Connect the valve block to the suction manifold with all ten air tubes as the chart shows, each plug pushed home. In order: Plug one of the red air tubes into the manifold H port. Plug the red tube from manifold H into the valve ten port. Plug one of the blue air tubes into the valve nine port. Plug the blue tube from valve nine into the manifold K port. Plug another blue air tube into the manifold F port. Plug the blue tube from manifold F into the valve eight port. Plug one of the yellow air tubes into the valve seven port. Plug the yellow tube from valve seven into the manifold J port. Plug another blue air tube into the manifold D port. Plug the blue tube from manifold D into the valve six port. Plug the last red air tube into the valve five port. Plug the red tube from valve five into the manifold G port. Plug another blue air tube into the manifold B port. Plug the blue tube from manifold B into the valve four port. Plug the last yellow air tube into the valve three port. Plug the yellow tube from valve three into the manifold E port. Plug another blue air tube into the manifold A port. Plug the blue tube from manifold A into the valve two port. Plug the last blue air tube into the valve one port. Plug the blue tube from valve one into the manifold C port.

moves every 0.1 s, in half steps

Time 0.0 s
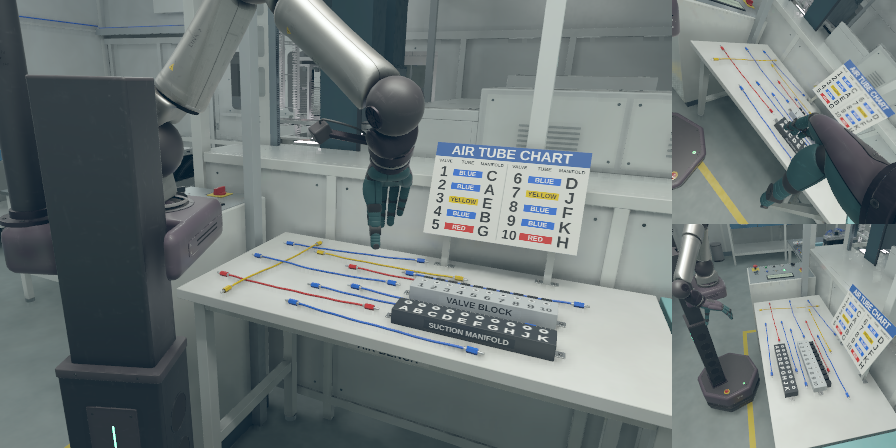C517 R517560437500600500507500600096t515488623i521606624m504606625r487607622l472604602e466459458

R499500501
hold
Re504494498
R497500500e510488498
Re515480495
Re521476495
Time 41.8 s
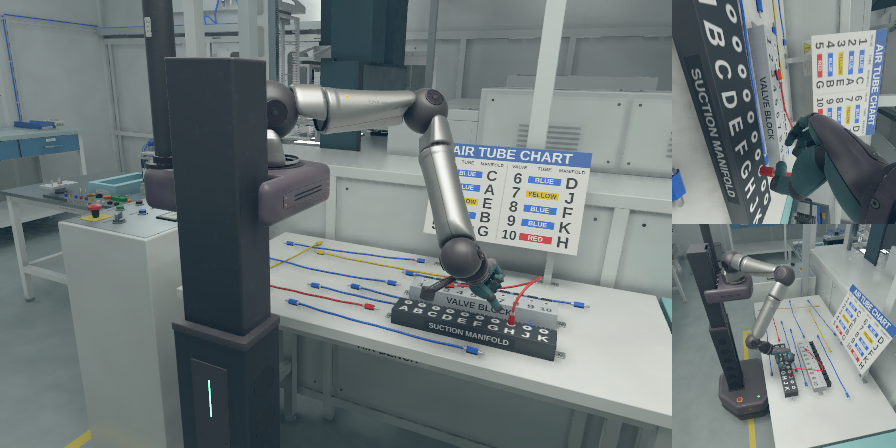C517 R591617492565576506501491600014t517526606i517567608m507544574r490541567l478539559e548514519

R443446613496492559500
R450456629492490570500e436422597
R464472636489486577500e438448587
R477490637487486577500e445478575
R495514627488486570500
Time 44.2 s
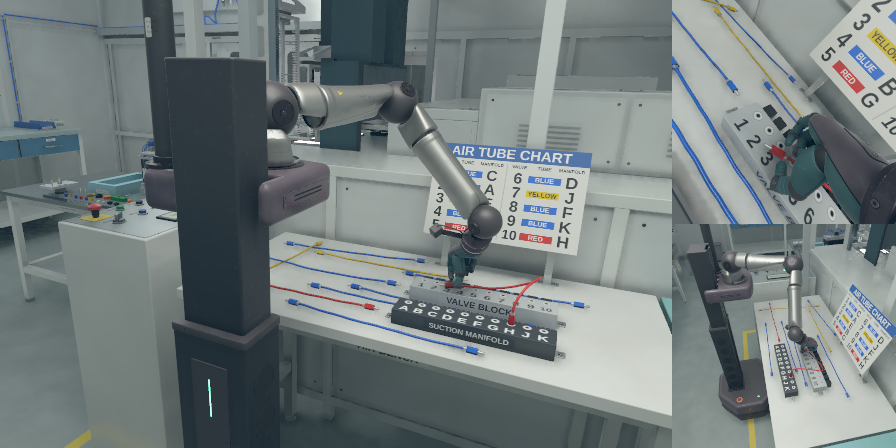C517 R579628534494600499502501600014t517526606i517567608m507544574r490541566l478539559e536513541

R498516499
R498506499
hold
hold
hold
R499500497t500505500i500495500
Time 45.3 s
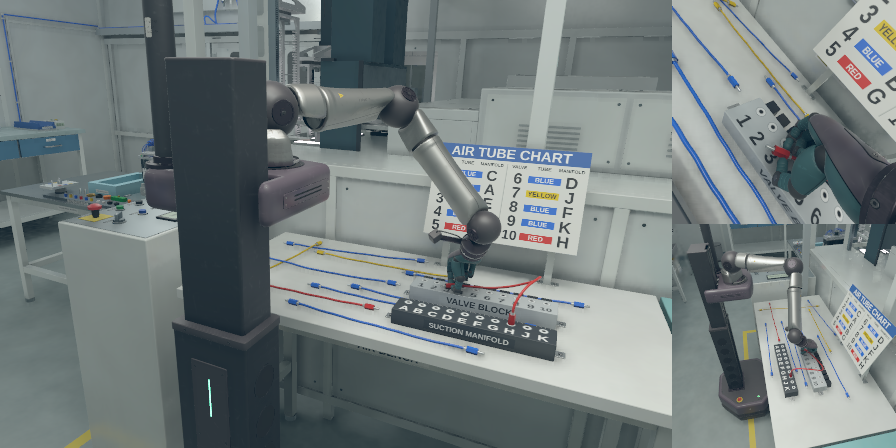C517 R579630534494600499503501600005t517531606i518559608m507544574r490541566l478539559e537514541

Rt500503500i500497500
Rt501504498i501496498r500500499
R498496499t502513493i503488492m500500497r500500497l501500498
R500490500t503521487i505480485
R500478500t503522487i503480485m500500497r500500497l501500497
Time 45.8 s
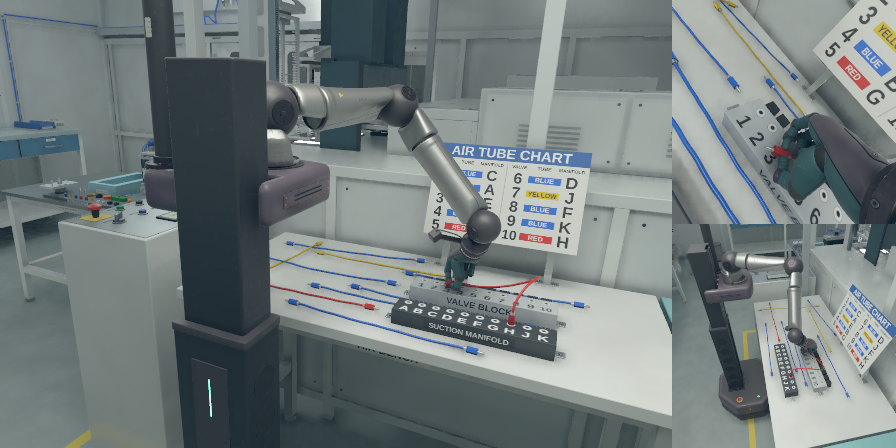C517 R579629534494600499503501600001t518534605i520557606m507544571r490540564l479539558e536514541

R498466499t503523487i502479486m500500497r500500497
R498462499t503522487m500500497r500500497l501500498
R498464499m500500497r500500497l500500498
R496476499i505478484m500500497r500500497l500500498
hold
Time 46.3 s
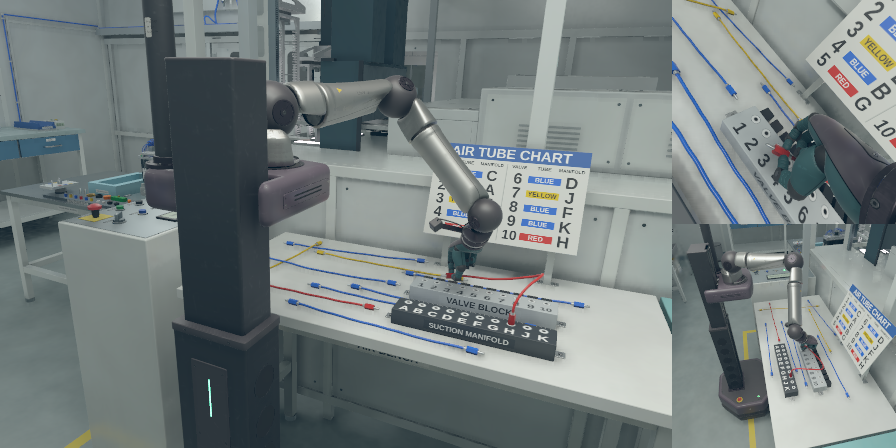C517 R579623534494600500503501600000t518535605i519557608m507544567r490540560l479540554e535509542

R498496499m500500497r500501497l500501498
hold
hold
R509488493500504494500m500501498r500501499l500501498
R524478488500506485500
R552466477499512470500
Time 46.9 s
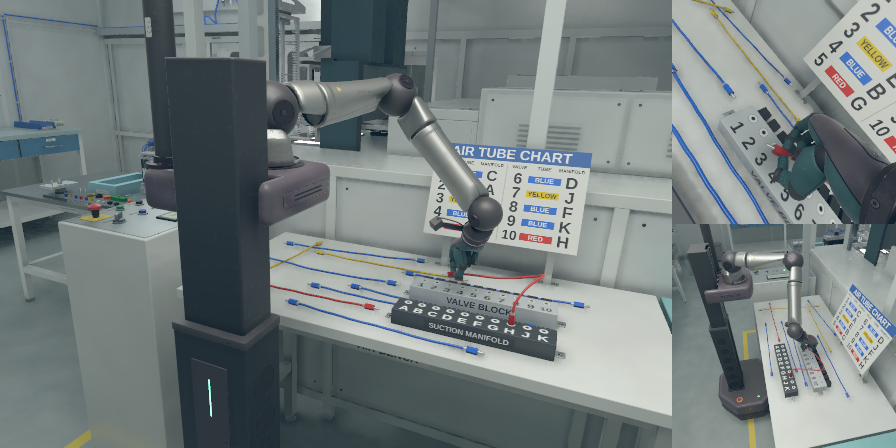C517 R581621533497600500504501600000t518535605i519557607m507545563r490542557l478541551e535507542

R575460467499518454500r499501499e495474502
R596464458494522444500
R605470455492524439500
R610480455489526435500
R613488452487526435500
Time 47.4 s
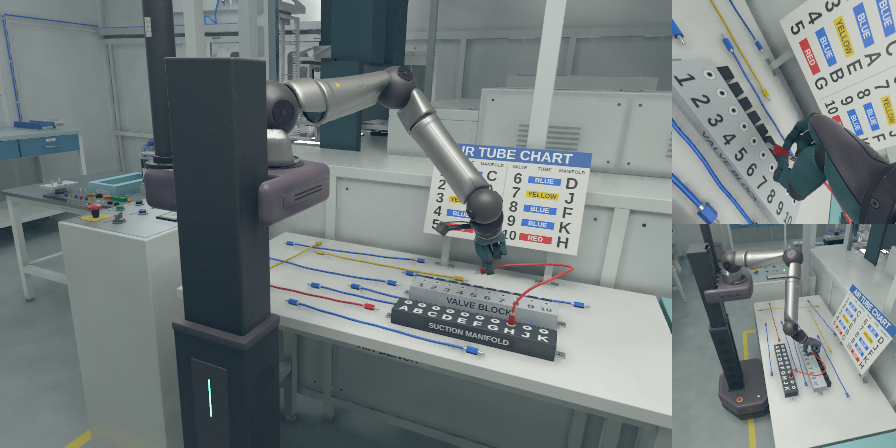C517 R602614525535594493519500598000t518535605i519557607m507545563r490542556l478541551e535504542

R616496451482526435500
R616504451480526436500e497574512
R613512454479524438500
R603520456481522445500
R585528464483518455500
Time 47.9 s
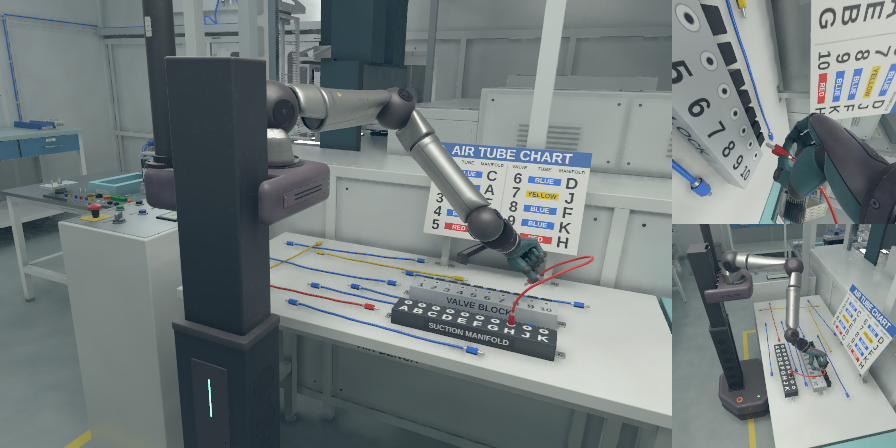C517 R628615514568568473537500593000t518535605i519557607m507545563r489542556l478541551e535518542

R565532472487514467500
R541528482493508480500
R523520490495504490500
hold
R503504499499500497500
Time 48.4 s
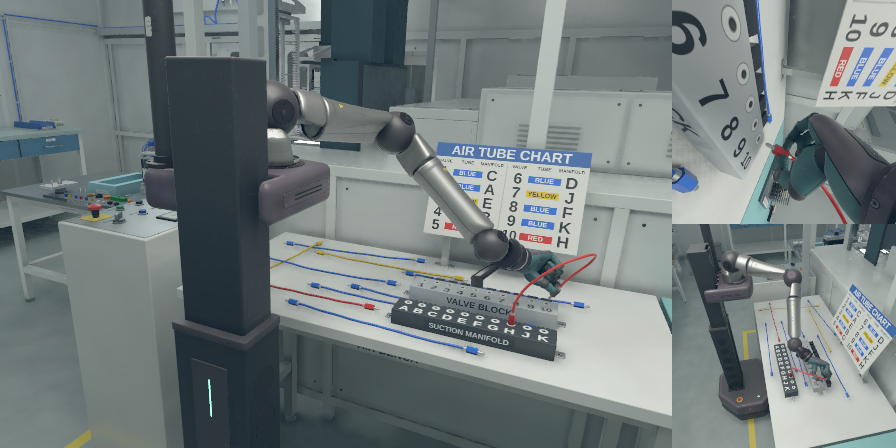C517 R638620510575555464543500590000t518535605i519557608m507545563r489542556l478541551e536530540

R498502499
hold
hold
R497506501500500496500
R499512504497500492500
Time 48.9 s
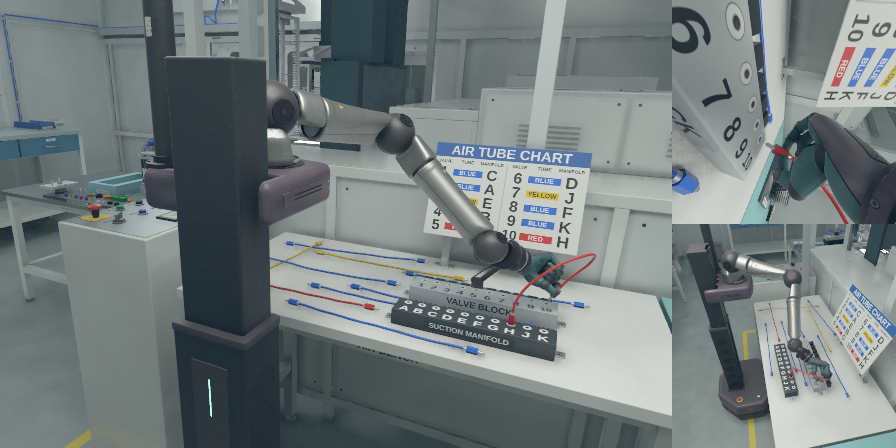C517 R638620510576555464543500590000t518535605i519557608m507545563r489542556l478541551e535531540

R499518504
R499514504
R496512500
R494510500
R491510501
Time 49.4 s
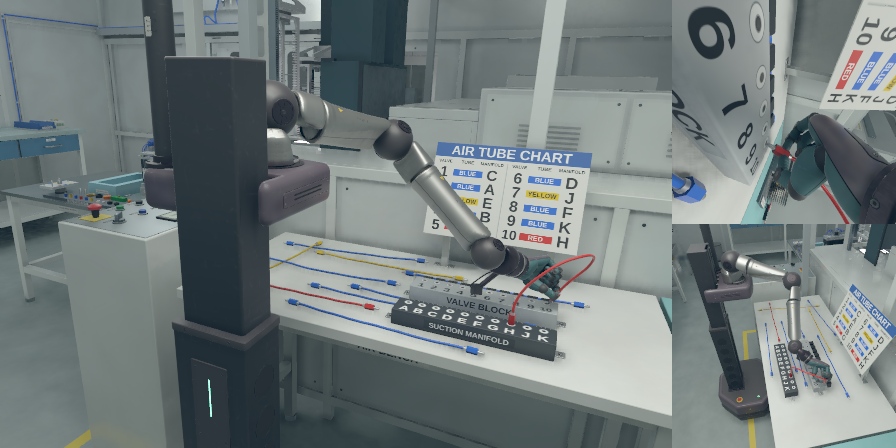C517 R639623510577551463543499590000t517536605i518557608m507545563r489542556l478541551e535534540

R489510502501500503500
R486508503503500508500
R484504502506500513500
R482500502506500517500
R480500501508500518500
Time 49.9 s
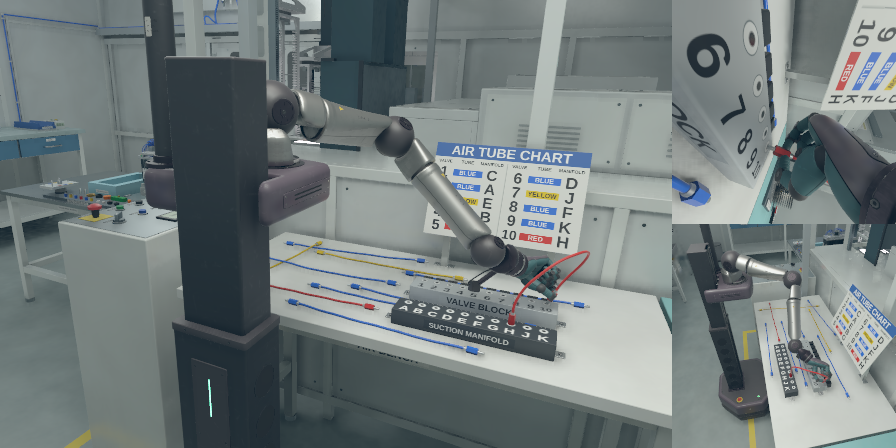C517 R637623511574557465543499590000t516536605i518557608m507545563r489542556l478541551e535531540

R480502501509500521500
R478504500509500521500
R478504502509500521500i506478482
R478506502508500518500
R482508502503500508500t506524484i506476482r500501500
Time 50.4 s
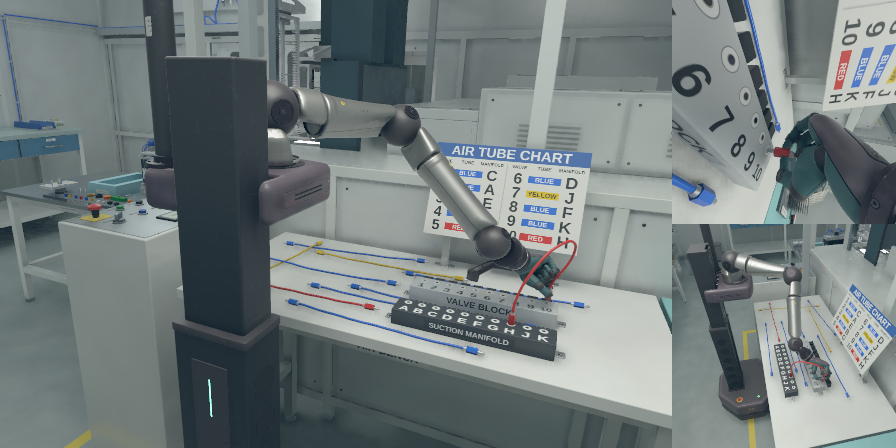C517 R634624512566568469543499590000t514536606i518557608m507545563r489542556l478541551e538525537

R488510497499500497500
R489510496496500494500
hold
hold
R491506496
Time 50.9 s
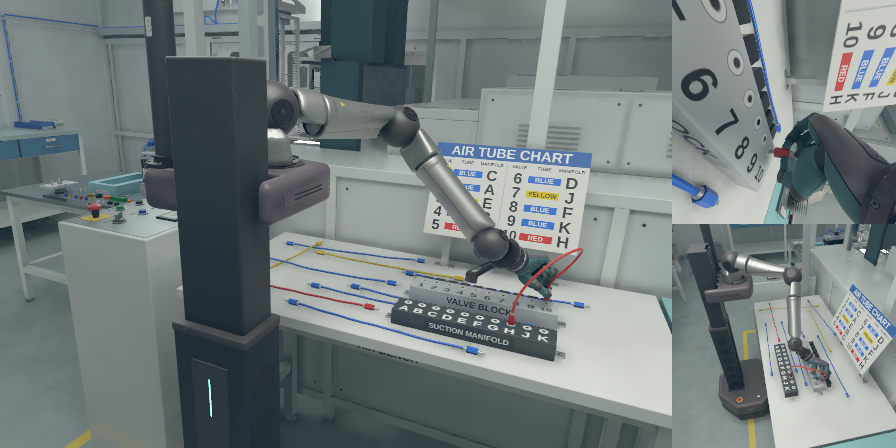C517 R634624513568566469543499590000t514536606i518557609m507545563r490543556l478541551e537526538

hold
hold
R491508496503500497500
R490512494510500487500
R490516494515500478500
